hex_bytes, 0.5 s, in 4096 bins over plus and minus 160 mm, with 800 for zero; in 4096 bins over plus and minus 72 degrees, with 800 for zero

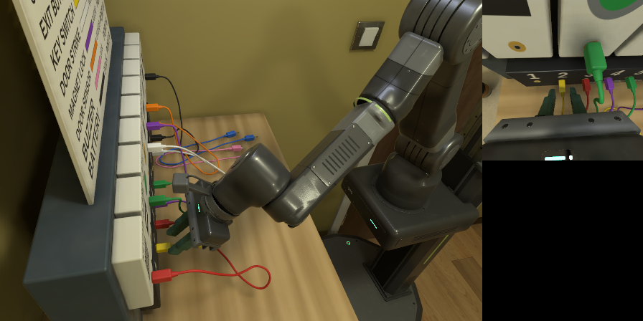R -86 546 360, -61 79 -4, -22 -12 97, 28. Camera 643, 5 68 73, 100 -7 0

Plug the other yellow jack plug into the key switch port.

3B18253C37EA7F582EBF6
